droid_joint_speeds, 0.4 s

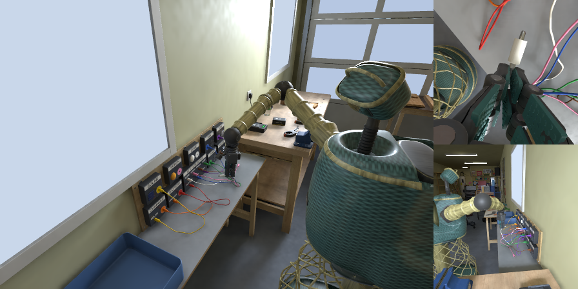R joints 123 53 56 127 -81 -71 41, 589 -206 169, 4 3 -100, 44 -90 -1, 4. Torso joints 622. Base. Camera 325 843 942, 27 -84 -48, -96 -29 -2

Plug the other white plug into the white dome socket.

[0.27, -0.09, 0.14, -0.16, 0.37, -0.24, 0.46, 1.00, -0.001, 0.000, 0.000, 0.000]
